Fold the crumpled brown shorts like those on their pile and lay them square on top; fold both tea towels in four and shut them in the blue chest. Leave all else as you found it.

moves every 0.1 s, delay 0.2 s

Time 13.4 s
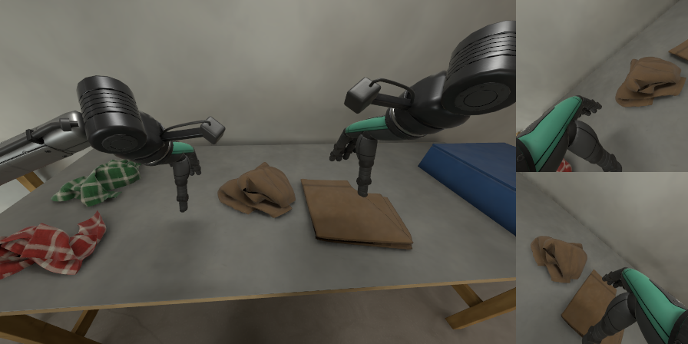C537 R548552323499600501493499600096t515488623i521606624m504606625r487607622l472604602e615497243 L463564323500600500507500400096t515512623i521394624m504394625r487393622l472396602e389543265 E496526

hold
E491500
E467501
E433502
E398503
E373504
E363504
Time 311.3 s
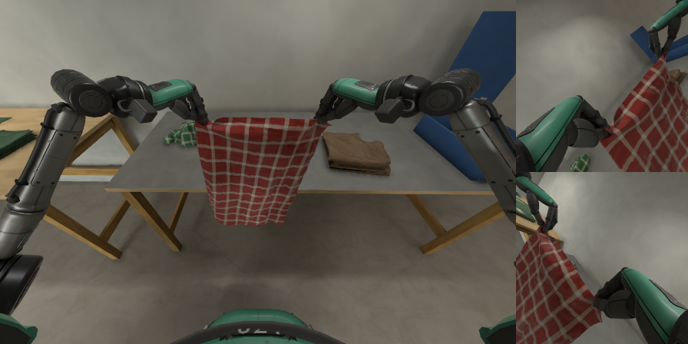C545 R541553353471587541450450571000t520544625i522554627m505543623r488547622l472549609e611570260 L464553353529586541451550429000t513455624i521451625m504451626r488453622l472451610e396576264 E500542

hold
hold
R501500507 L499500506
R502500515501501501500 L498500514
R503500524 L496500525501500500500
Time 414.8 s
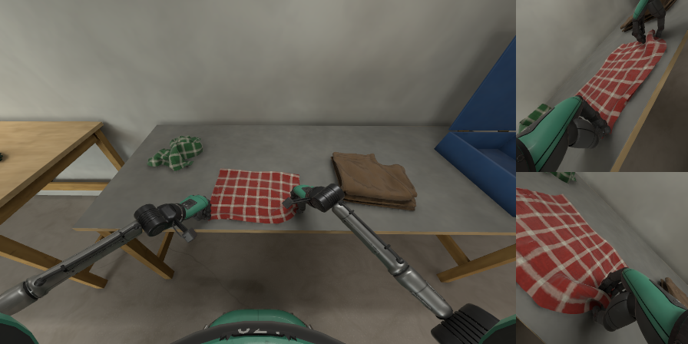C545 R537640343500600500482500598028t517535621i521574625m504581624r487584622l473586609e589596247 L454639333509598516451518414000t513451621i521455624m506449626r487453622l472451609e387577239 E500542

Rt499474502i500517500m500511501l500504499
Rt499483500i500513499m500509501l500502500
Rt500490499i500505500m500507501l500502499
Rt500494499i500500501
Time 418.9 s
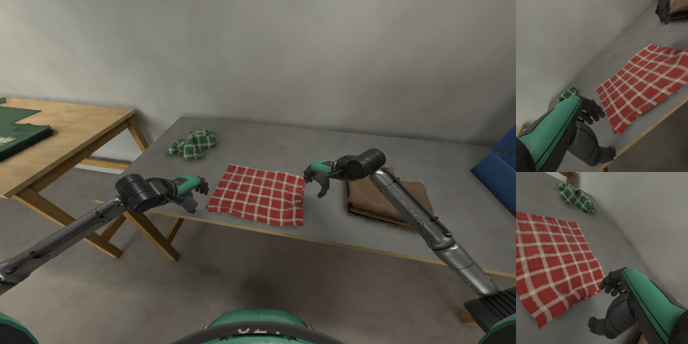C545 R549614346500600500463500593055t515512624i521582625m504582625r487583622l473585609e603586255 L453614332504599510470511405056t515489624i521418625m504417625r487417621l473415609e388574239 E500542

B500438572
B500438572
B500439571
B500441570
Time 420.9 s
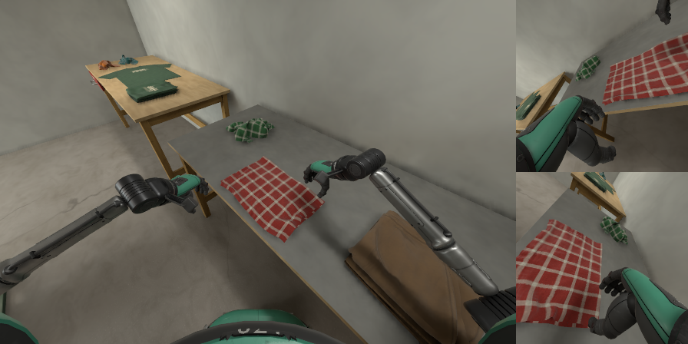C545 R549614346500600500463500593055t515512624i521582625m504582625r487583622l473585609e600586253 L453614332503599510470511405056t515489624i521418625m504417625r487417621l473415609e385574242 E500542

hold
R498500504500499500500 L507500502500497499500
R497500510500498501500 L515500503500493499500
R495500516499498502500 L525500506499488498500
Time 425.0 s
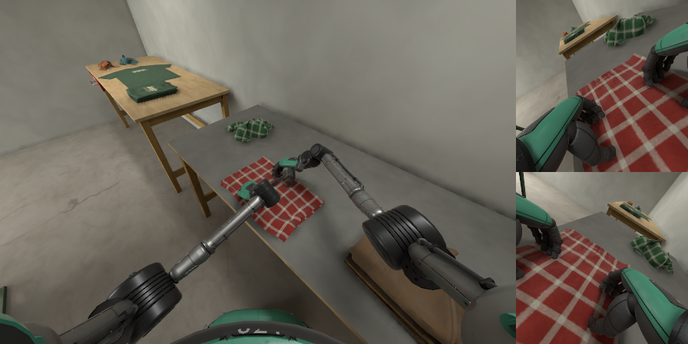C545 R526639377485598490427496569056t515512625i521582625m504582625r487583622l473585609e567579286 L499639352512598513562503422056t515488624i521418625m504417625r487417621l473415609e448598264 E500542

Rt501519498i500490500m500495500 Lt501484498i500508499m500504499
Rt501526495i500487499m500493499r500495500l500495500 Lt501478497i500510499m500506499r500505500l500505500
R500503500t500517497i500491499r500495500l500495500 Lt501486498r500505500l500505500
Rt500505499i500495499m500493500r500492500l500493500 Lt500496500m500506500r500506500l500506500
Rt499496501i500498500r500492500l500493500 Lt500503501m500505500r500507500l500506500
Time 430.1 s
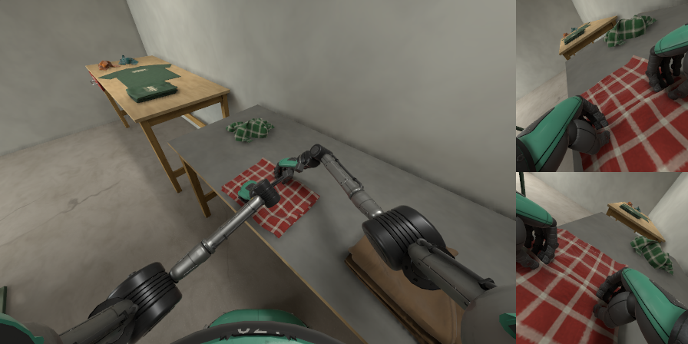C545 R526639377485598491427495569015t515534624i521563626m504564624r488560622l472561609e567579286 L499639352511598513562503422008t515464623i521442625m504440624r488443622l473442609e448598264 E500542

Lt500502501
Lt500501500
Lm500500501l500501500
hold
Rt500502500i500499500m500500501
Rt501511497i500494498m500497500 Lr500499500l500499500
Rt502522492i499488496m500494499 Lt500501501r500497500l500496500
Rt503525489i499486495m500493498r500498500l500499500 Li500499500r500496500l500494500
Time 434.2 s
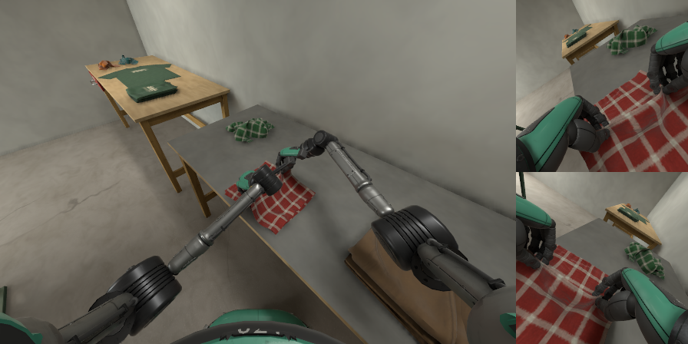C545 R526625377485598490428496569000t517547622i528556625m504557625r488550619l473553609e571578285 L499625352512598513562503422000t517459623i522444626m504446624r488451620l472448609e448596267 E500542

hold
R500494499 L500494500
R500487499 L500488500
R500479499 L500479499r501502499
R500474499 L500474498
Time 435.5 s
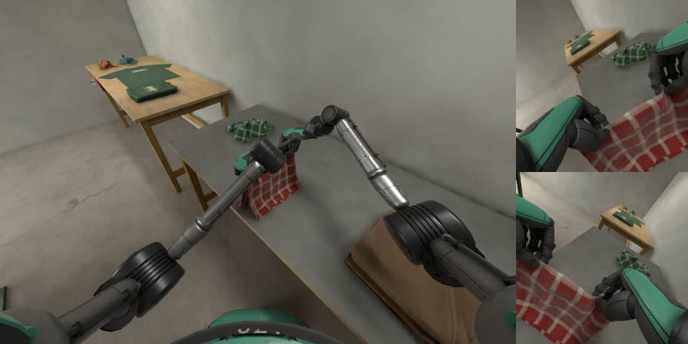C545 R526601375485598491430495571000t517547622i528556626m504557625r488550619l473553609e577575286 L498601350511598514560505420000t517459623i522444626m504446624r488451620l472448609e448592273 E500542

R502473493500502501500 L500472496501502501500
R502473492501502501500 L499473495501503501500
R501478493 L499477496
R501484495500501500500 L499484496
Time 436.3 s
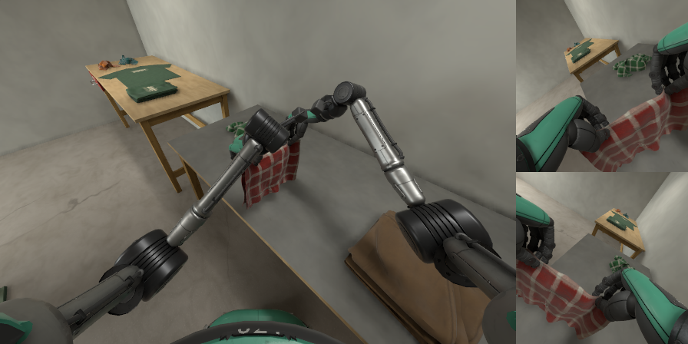C545 R527585371483598493432493573000t517547622i528556626m504557625r488550619l473553609e581573286 L498585347511598516557507418000t517459623i522444626m504446624r488451620l472448609e450589277 E500542

L500500500500501500500
hold
hold
hold
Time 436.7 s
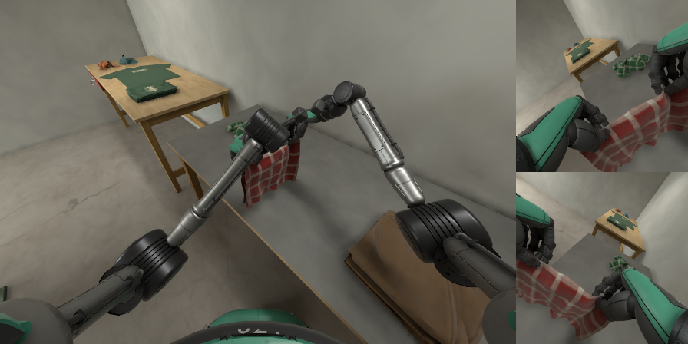C545 R527585371483598493432493573000t517547622i528556626m504557625r488550619l473553609e580573286 L498586348511598515556507418000t517459623i522444626m504446624r488451620l472448609e450589277 E500542

hold
hold
hold
hold
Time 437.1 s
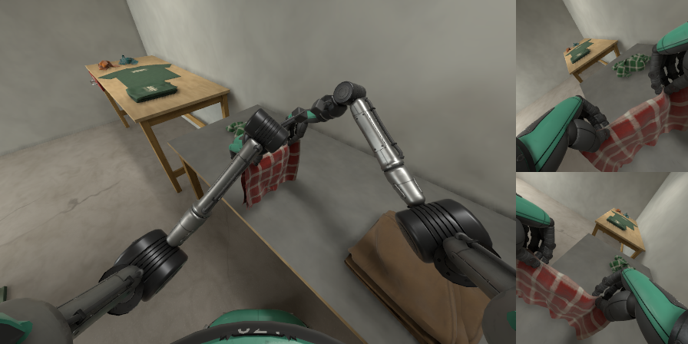C545 R527586371483598493432493573000t517547622i528556626m504557625r488550619l473553609e580573286 L498586348511598515556507418000t517459623i522444626m504446624r488451620l472448609e450589277 E500542

hold
hold
hold
hold
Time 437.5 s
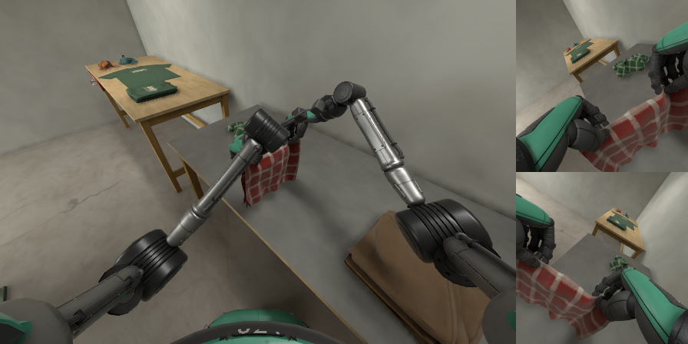C545 R527586371483598493432493573000t517547622i528556626m504557625r488550619l473553609e580573286 L498586348511598515556507418000t517459623i522444626m504446624r488451620l472448609e450589277 E500542

hold
hold
hold
hold
hold
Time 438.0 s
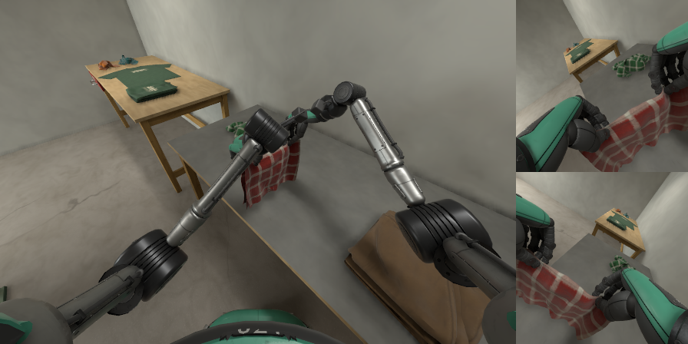C545 R527586371483598493432493573000t517547622i528556626m504557625r488550619l473553609e580573286 L498586348511598515556507418000t517459623i522444626m504446624r488451620l472448609e450589277 E500542

R499496500501503501500 L497496504501502501500
R497492501502506502500 L493492508502505501500
R496487502503509502500 L488487512503509501500
R494484502504511502500 L485484515504511501500e480494507
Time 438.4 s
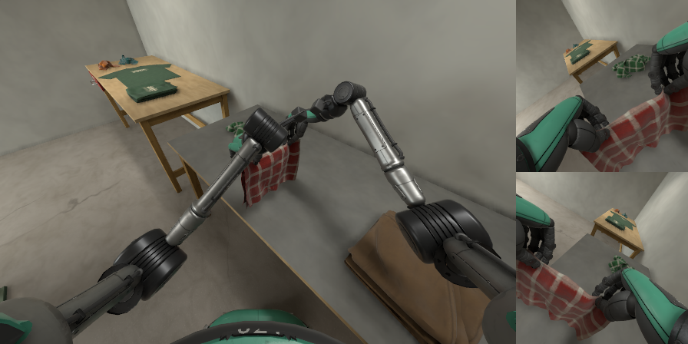C545 R527584371482598495436492576000t517547622i528556626m504557625r488550619l473553609e581573285 L496584349510598516554508416000t517459623i522444626m504446624r488452620l472448609e448588278 E500542

R493482500504512502500 L484482516505512502500e474490510
R494482499504512503500 L484482515505512502500e470487511
R495483498504512503500e504502496 L486483513504513502500e470487509
R495484497504512503500 L488484511504513502500e474489506
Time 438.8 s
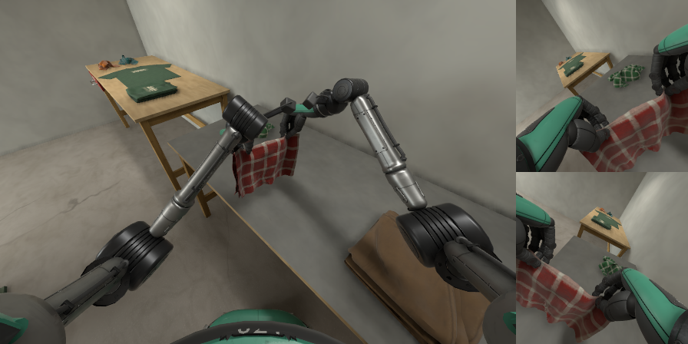C545 R524577372478598504449486585000t517547622i528556625m504557625r488550619l473553609e581575284 L491578355511597520539515409000t517459623i522443626m504446624r488452620l472448609e439585281 E500542

R495484495505512502500 L490484509505512501500
R496484494505512502500 L491484508506512501500
R496484493505511502500 L492484507506512501500t503466481
R496486492506511502500 L492485506506512501500
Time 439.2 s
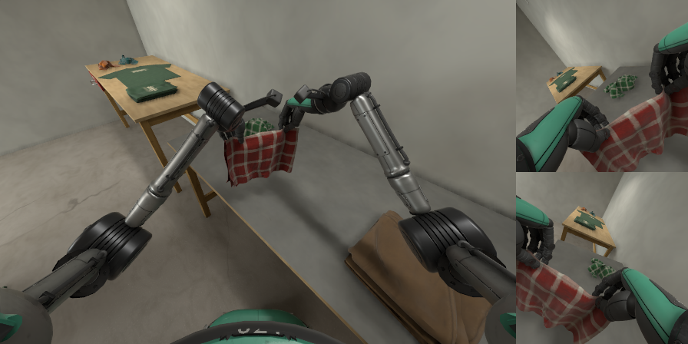C545 R522571371477596514465478591000t517547622i528556625m504557625r488550619l473553609e582576282 L486571360512596525522522405000t517459623i522443626m504446624r488452620l472448609e430581283 E500542

R496486490506511501500 L492486504506512500500
R496486488506511501500 L493486503506512500500
R496486486506510502500 L494487503506512500500
R496487486506510502500 L494487502506511500500i497524489r500501500
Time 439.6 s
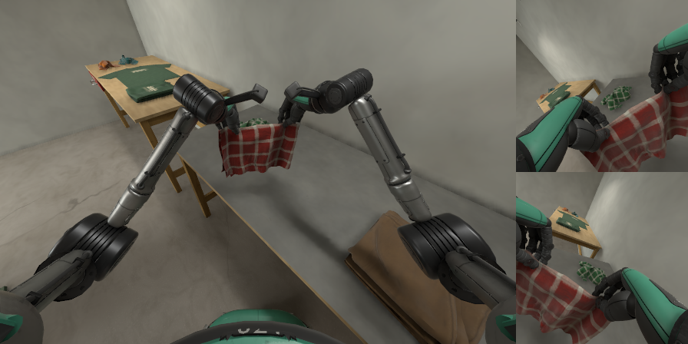C545 R521565368478594526480470593000t517548622i528556625m504557625r488550619l473553609e582578281 L483565362516594530506530405000t517458623i522443626m504446624r488452620l472448609e424581282 E500542

R497489488505508501500 L496489500505509500500
R498492491503506500500m501489495 L498492500504507500500
R499496495501503500500 L499496500t503466481l500501500
R500498498 Lr500502499
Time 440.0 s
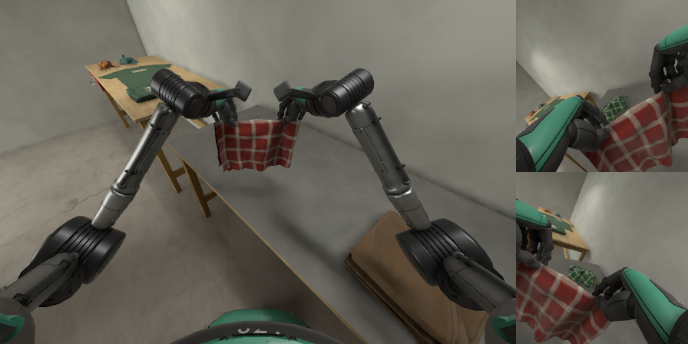C545 R520561363480591535491463592000t517548622i528556625m504557625r488550619l473553609e581580279 L482561363520592535493537407000t517458623i522443626m504446624r488452620l472448609e420580280 E500542

R500500500500500500500
hold
hold
hold
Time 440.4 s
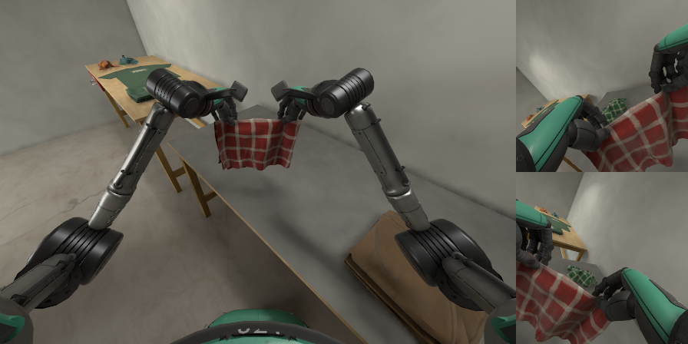C545 R519560363480591535492463592000t517548622i529556625m505557626r488550619l473553609e581580279 L482561363521591535492537407000t517458623i522443626m504446624r488453620l472449609e419580280 E500542

B499497498
B497494496
B495490494
B494487493
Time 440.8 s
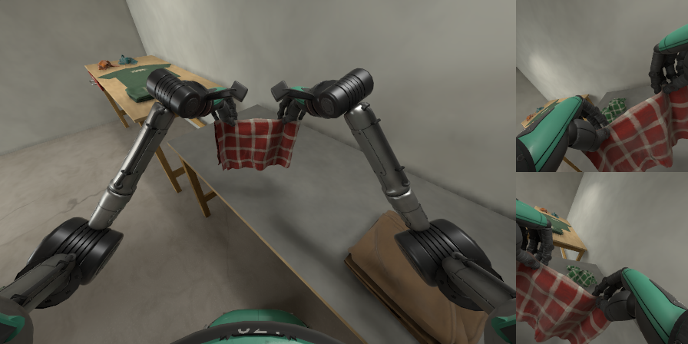C545 R519561363480591535492463592000t517548622i529556625m505557626r488550619l473553609e582580279 L482561363521591535492537407000t517458623i522443626m504446624r488453620l472449609e420580280 E500542

B492484490
B490481488
B489478486
B488474485
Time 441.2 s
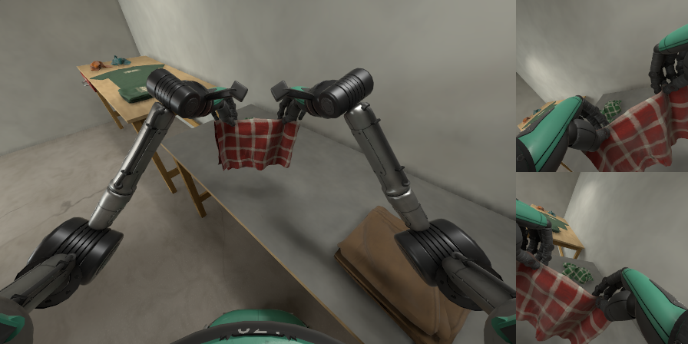C545 R519561363480591535492463592000t517548622i529556625m505557626r488550619l473553609e581580279 L482561363521591535492537407000t517458623i522443626m504446624r488453620l472449609e420580280 E500542

R502499499 B486472483
B484469481
B483466479
B481463477
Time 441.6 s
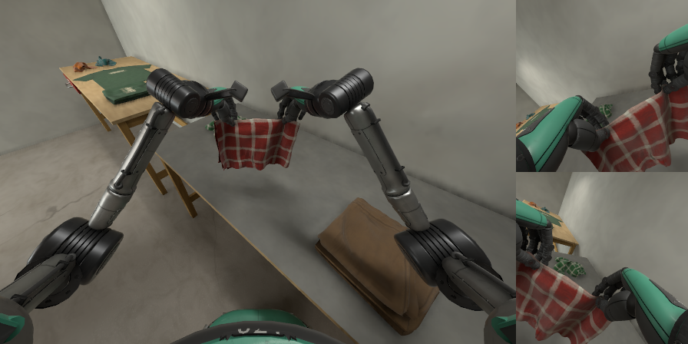C545 R520561363480591535492463592000t517548622i529556625m505557626r488550619l473553609e581580279 L482561363521591535492537407000t517458623i522443626m504446624r488453620l472449609e419580280 E500542

B480461475
B479459474
B478456473
B477454472
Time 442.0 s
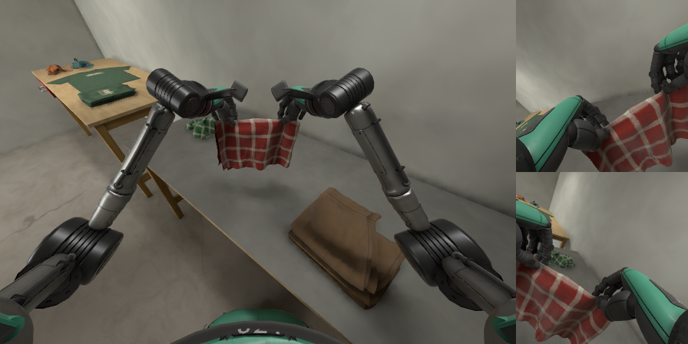C545 R520560363480591535492463592000t517548622i529556625m505558626r488550619l473553609e581580279 L482561363521591535492537407000t517458623i522443626m504446624r488453620l472449609e420580280 E500542

B476453471
B475452470
B474450469
B474449468
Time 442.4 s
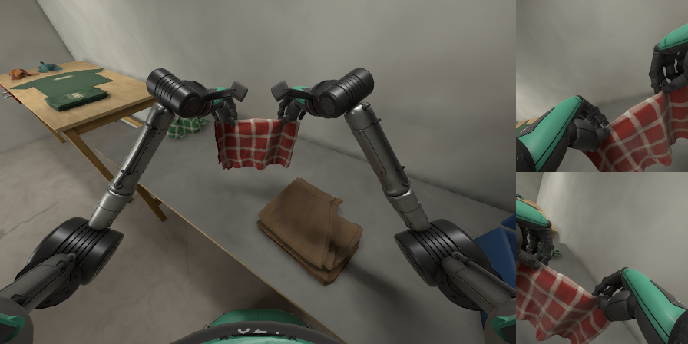C545 R519561363480591535492463592000t517548622i529556625m505558626r488550619l473553609e581580279 L482561363521591535492537407000t518458623i522443626m504446624r488453620l472449609e419580280 E500542

B473448468
B473447467
B472446467
B472446467
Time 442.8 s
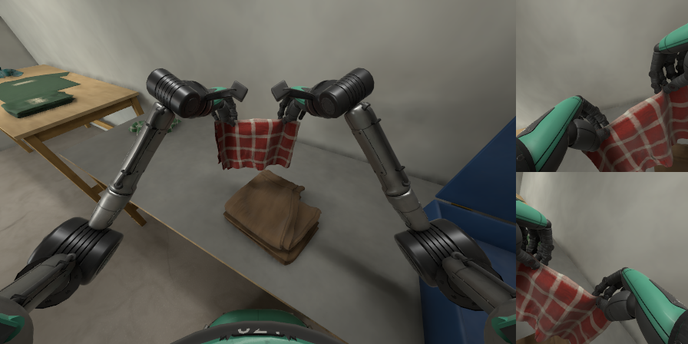C545 R519561363480591535492463592000t517548622i529556625m505558626r488550619l473553609e581580279 L482561363521591535492537407000t518458623i522443626m504446624r488453620l472449609e419580280 E500542

B472446467
B472447467
B472447467
B473447467
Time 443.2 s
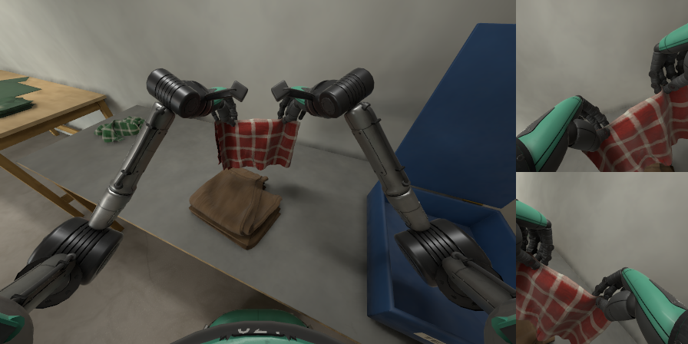C545 R519560363480591535492463592000t517548621i529556625m505558626r488550619l473553609e581580279 L482561363521591535492537407000t518458623i522443626m504446624r488453620l472449609e419580280 E500542

B474448467
B474449468
B474450469
B475451470
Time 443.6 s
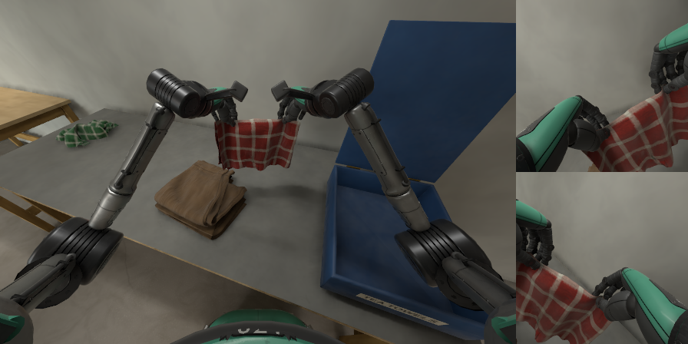C545 R519560363480591535492463592000t517548621i529556625m505558626r488550619l473553609e581580279 L482561363521591535492537407000t518458623i522443626m504446624r488453620l472449609e419580280 E500542

B476453471
B476455472
B477456473
B479458474
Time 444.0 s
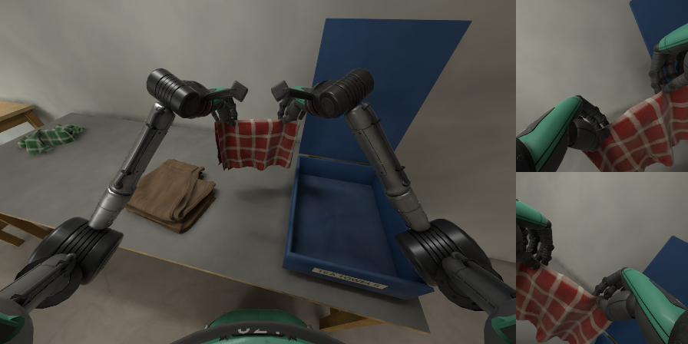C545 R519560363480591535492463592000t517548621i529556625m505558626r488550619l473553609e581580279 L482561363521591535492537407000t518458623i522443626m504446624r488453620l472449609e419580280 E500542

B481461476
B482464477
B483466479
B484468480
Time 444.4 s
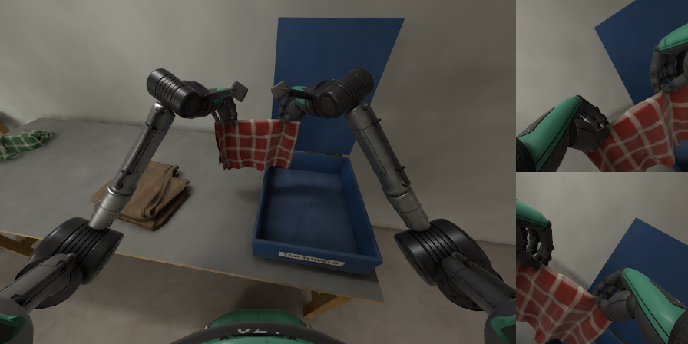C545 R519560363479591535492463592000t517548621i529556625m505558626r488550619l473553609e581580279 L482560363520591535492537407000t518458623i522443626m504446624r488453620l472449609e419580280 E500542

B485471482
B487474484
B489477486
B491481488
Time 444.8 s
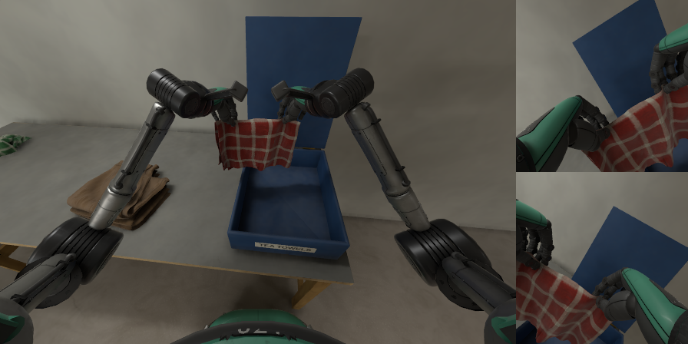C545 R519560363479591535492463592000t517548621i529556625m505558626r488550619l473553609e581580279 L482560363521591535492537408000t518458623i522443626m504446624r488453620l472449609e419580280 E500542

B492484490
B494487493
B495490494
B497494496
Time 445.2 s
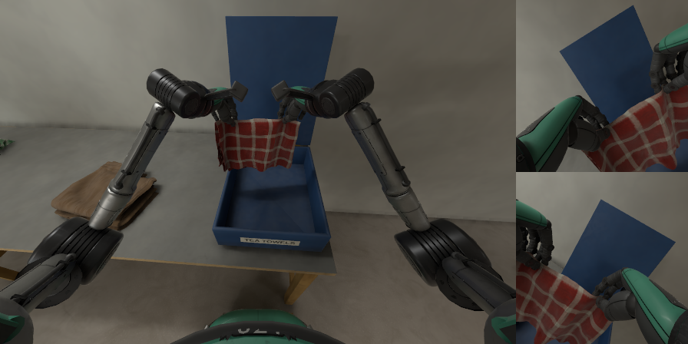C545 R519560363480591535492463592000t517548621i529556625m505558626r488550619l473553609e581580279 L482561363521591535492537407000t518458623i522443626m504446624r488453620l472449609e419580280 E500542

hold
hold
hold
hold
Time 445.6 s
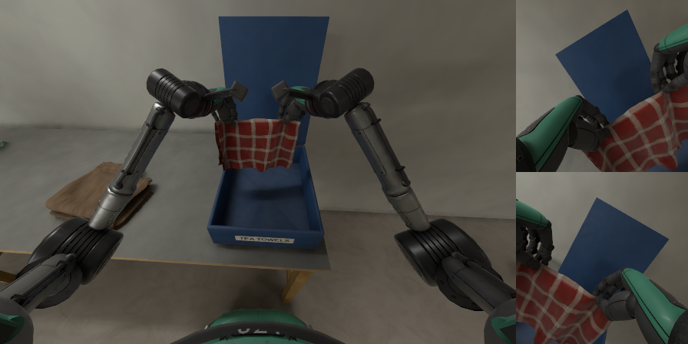C545 R519560363480591535492463592000t517548621i529556625m505558626r488550619l473553609e581580279 L482560363521591535492537408000t518458623i522443626m504446624r488453620l472449609e419580280 E500542

hold
hold
hold
hold
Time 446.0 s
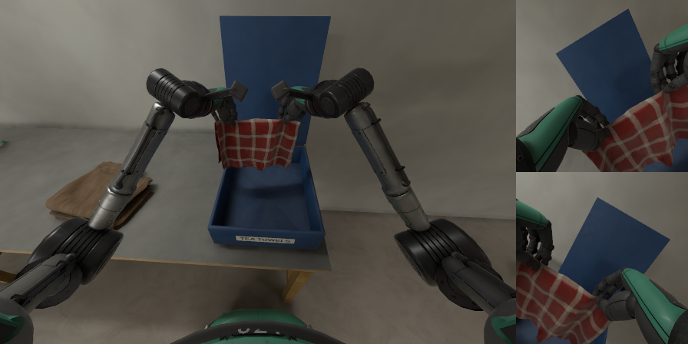C545 R519560363480591535492463592000t517548621i529556625m505558626r488550619l473553609e581580279 L482560363521591535492537407000t518458623i522443626m504446624r488453620l472449609e419580280 E500542

hold
hold
hold
hold
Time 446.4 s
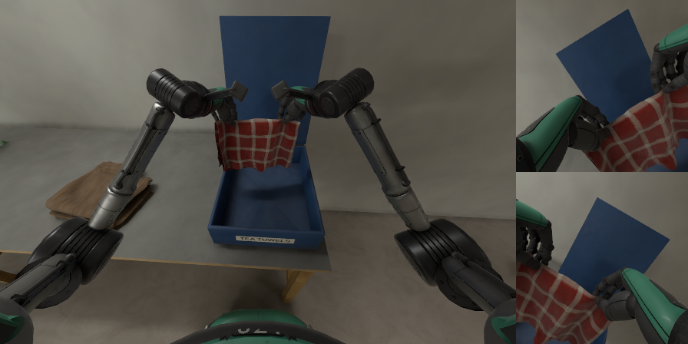C545 R519560363480591535492463592000t517548621i529556625m505558626r488550619l473553609e581580279 L482561363521591535492537407000t518458623i522443626m504446624r488453620l472449609e419580280 E500542

hold
hold
hold
hold
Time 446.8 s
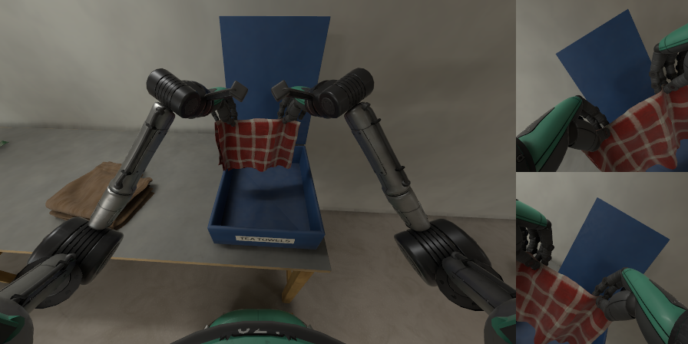C545 R519560363480591535492463592000t517548621i529556625m505558626r488550619l473553609e581580279 L482561363521591535492537407000t518458623i522443626m504446624r488453620l472449609e419580280 E500542

hold
hold
hold
hold
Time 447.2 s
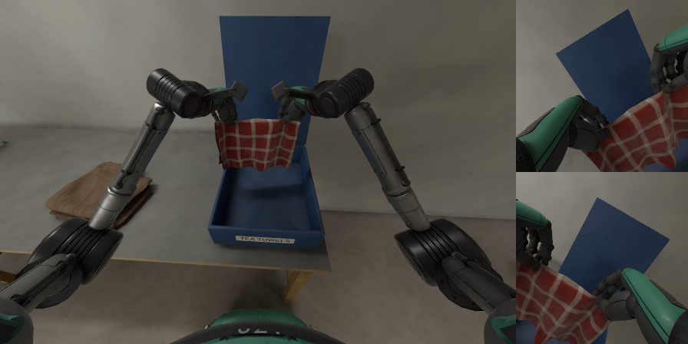C545 R519560363480591535492463592000t517548621i529556625m505558626r488550619l473553609e581580279 L482561363521591535492537407000t518458623i522443626m504446624r488453620l472449609e419580280 E500542

hold
hold
hold
hold
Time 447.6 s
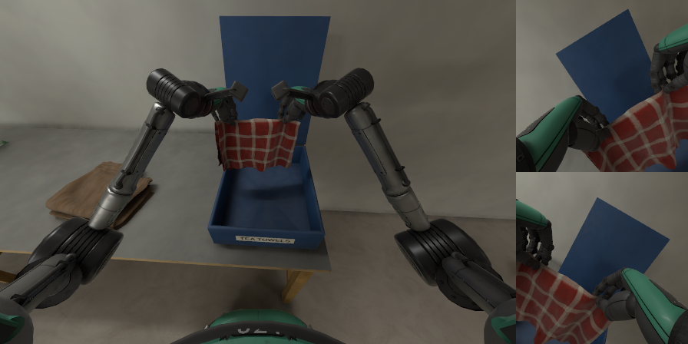C545 R519560363480591535492463592000t517548621i529556625m505558626r488550619l473553609e581580279 L482561363521591535492537407000t518458623i522443626m504446624r488453620l472449609e419580280 E500542

hold
hold
hold
hold
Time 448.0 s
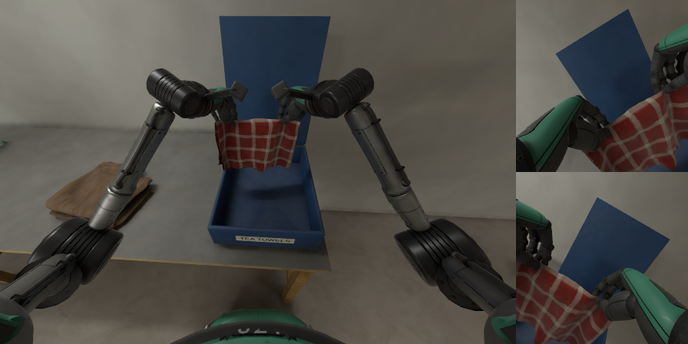C545 R519560363480591535492463592000t517548621i529556625m505558626r488550619l473553609e581580279 L482561363521591535492537407000t518458623i522443626m504446624r488453620l472449609e419580280 E500542

hold
hold
hold
hold
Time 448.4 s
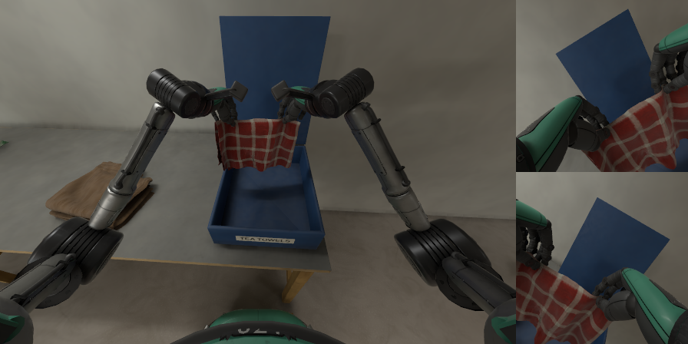C545 R519560363480591535492463592000t517548621i529556625m505558626r488550619l473553609e581580279 L482561363521591535492537407000t518458623i522443626m504446624r488453620l472449609e419580280 E500542

hold
R502500504 L502500504
R504500508500501500500 L504500509
R506500514499502500500 L506500516499501500500
R508500517499502500500 L507500520
R509501520499503500500 L508501522
R509501520500503500500 L508502522500501500500
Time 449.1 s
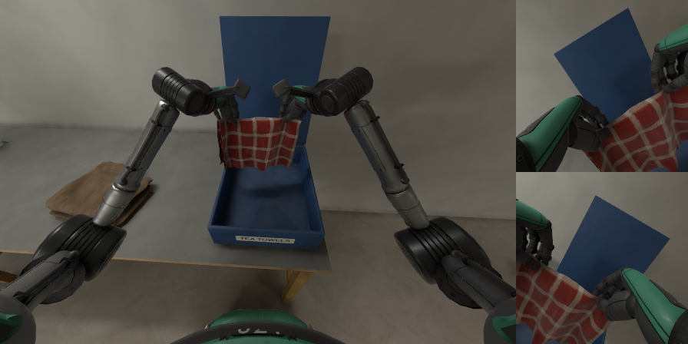C545 R521561367480592535493464593000t517548621i529556625m505558626r488550619l473553609e581579281 L484561367521592534491536407000t518458623i522443626m504446624r488453620l472449609e422578283 E500542

R508501519500503500500 L508502522
R508501519500503500500 L507501522500501500500
R508502520499503500500 L507502522499501500500
R508504521499503500500 L506503522499502500500
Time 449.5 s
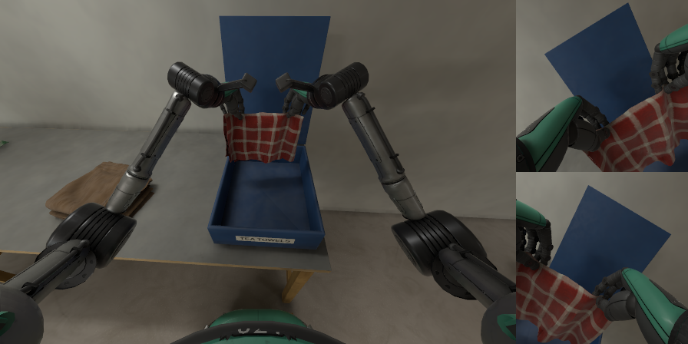C545 R525561375482592535497464593000t517548621i529556625m505558626r488550619l473553609e579577283 L487561376521592533490536407000t518458623i522443626m504446624r488453620l472449609e427575287 E500542

R507504521499503500500 L506504522
R506505521500503500500 L505505522500501500500
R505506520500503500500 L505507522499500500500
R504509520499503500500 L504509521
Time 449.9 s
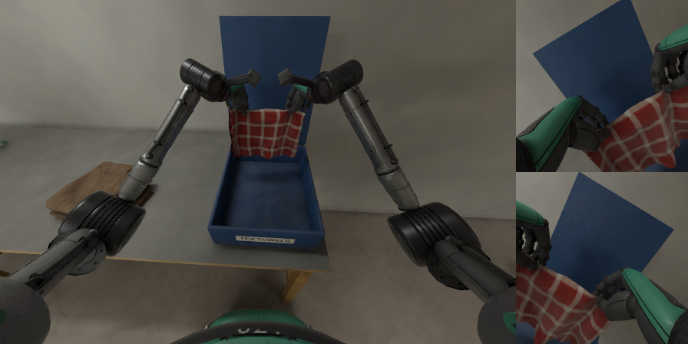C545 R528563383483593533501466594000t517549621i529556625m505558626r488550619l473553609e577574286 L490563385522592531488534407000t518458623i522443626m504446624r488453620l472449609e432572291 E500542

R504512519 L503512520499499500500e504489507
R503514518499502500500 L502515518e499488506
R502516516499502500500 L501516516500498501500e501491505
R502517514499502500500 L501517514
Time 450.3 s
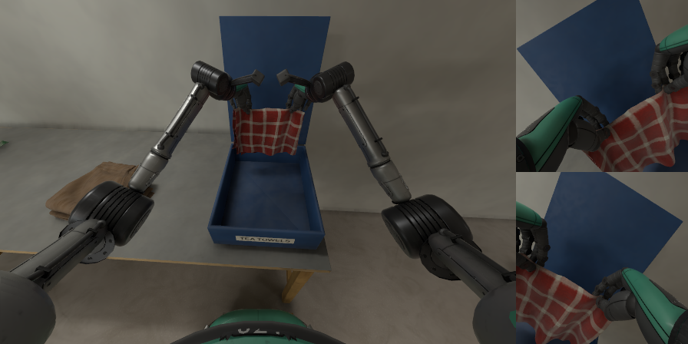C545 R529567391484593533504467594000t517549621i529556625m505558626r488550619l473553609e574572288 L492567394522593529489532406000t518458623i522443626m504446624r488453620l472449609e434567294 E500542

R502520512499502500500 L501519512499499500500
R502520510 L502521510499499500500
R501522507500502500500 L501522507499499500500
R501522503 L500523503
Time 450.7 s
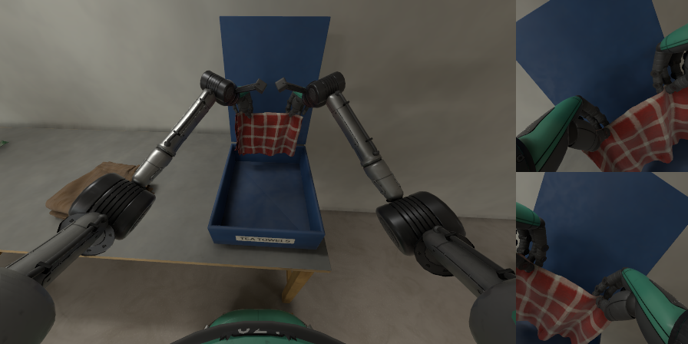C545 R530575397485594531506469595000t517549621i529556625m505558626r488550619l473553609e572573289 L492575400521593529490531406000t518458623i522443626m504446624r488453620l472449609e437566295 E500542

R500523501 L499523501
R500523500 L500523500
R500523500 L500523500
R501523498 L500524498
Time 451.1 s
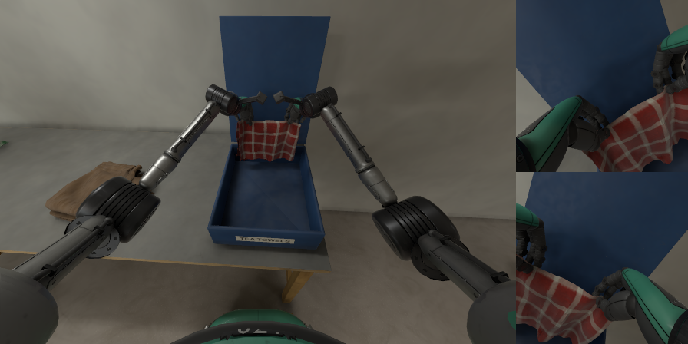C545 R530584399485594532508469595000t517549621i529556625m505558626r488550619l473553609e571576287 L493584401520594528491531405000t518458623i522443626m504446624r488453620l472449609e438569293 E500542

R500521493501500500500 L499521493501500500500
R500519488502500500500 L499520488502500500500
R500517484502500500500 L499517484
R499515482502500500500 L499516482502500500500
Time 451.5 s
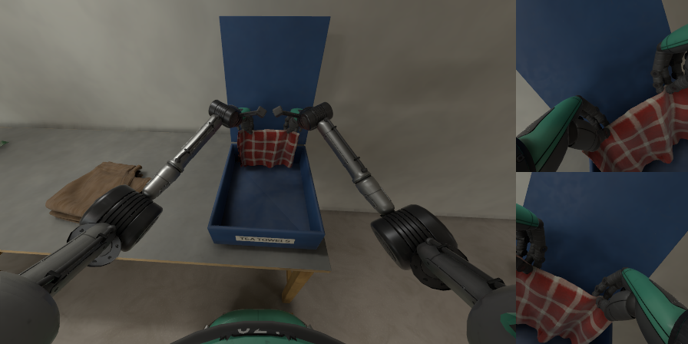C545 R530593397485593532508468595000t517549621i529556625m505558626r488550619l473553609e572580283 L492593400520593529491532406000t518458623i522443626m504446624r488453620l472449609e437574290 E500542

R499514480502500500500e511513483 L499514480502500500500
R499513480502500500500 L499513480502500500500
R500509483 L499509483
R500506487501500500500 L499506488501500500500
